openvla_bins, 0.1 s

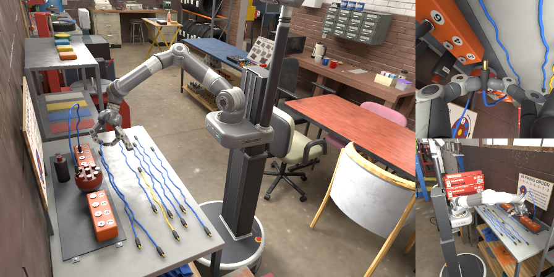R -507 32 1387, -24 97 -3, 97 24 9, 8, tips 0 -17 156, 30 126 156, 0 14 159, -30 126 155. Base. Camera 904, 7 -86 -50

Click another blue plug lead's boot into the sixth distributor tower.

123 130 114 108 134 132 0 128 128 128 128 128 128 128 128 128 128 128 128 128 128 128
